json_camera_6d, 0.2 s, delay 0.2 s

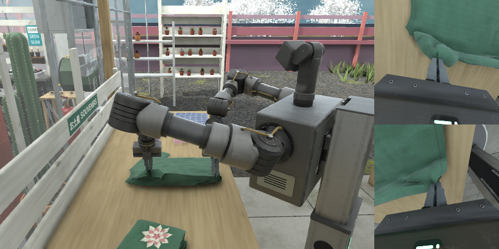R 123 210 1173, 1 100 2, 100 -1 3, 3. L -160 181 1125, -1 86 52, 100 -1 4, 3. Base. Camera 1486, 0 -93 -36
{"right": {"position": [0.123, 0.210, 1.173], "rotation": [-0.033, -0.024, 0.999, 0.999, -0.014, 0.032], "gripper": 0.003}, "left": {"position": [-0.160, 0.181, 1.125], "rotation": [-0.035, -0.517, 0.855, 0.999, -0.008, 0.036], "gripper": 0.003}, "base": [0.000, 0.000, 0.000]}

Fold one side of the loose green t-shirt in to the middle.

{"right": {"position": [0.123, 0.234, 1.157], "rotation": [-0.039, -0.188, 0.981, 0.999, -0.017, 0.036], "gripper": 0.001}, "left": {"position": [-0.159, 0.224, 1.096], "rotation": [-0.034, -0.631, 0.775, 0.999, -0.011, 0.035], "gripper": 0.002}, "base": [0.000, 0.000, 0.000]}
